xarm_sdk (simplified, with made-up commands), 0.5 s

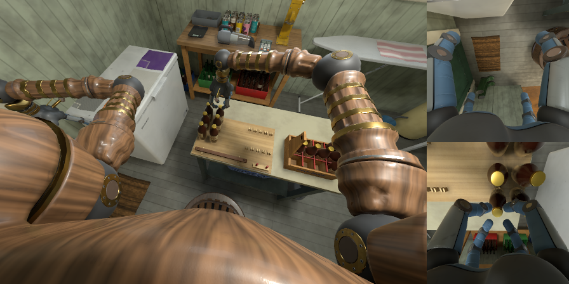R 718 88 193, 0 0 -100, 76 65 -1, 42, tips 0 -31 179, 30 0 179, 0 31 179, -31 0 179. L 334 812 235, -1 0 -100, 61 -80 0, 195, tips 0 110 179, 110 0 179, 0 -110 179, -110 0 179. Base. Camera 101 16 873, 45 9 -89, 19 -98 0
right.set_servo_cartesian([718.3, 88.4, 193.4, -179.7, 0.0, 130.8])
right.set_gripper_position(183)
right.move_thumb(0.0, -30.6, 178.9)
right.move_index(30.4, -0.3, 178.8)
right.move_middle(0.2, 31.2, 178.8)
right.move_ring(-30.6, 0.0, 179.2)
left.set_servo_cartesian([333.9, 811.7, 235.5, -179.9, 0.4, 37.3])
left.set_gripper_position(850)
left.move_thumb(0.0, 109.8, 178.8)
left.move_index(109.8, 0.0, 178.8)
left.move_middle(0.0, -109.8, 178.8)
left.move_ring(-109.8, 0.0, 178.8)
base.move(0.0, 0.0, 0.0)

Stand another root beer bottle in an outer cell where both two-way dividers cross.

right.set_servo_cartesian([718.6, 86.5, 193.3, -179.8, 0.0, 130.8])
right.set_gripper_position(182)
right.move_thumb(0.0, -30.8, 178.4)
right.move_index(30.4, -0.4, 178.8)
right.move_middle(0.2, 31.3, 179.2)
right.move_ring(-30.5, 0.0, 179.3)
left.set_servo_cartesian([333.8, 811.2, 235.9, -179.8, 0.3, 37.3])
base.move(0.2, -0.1, 0.0)
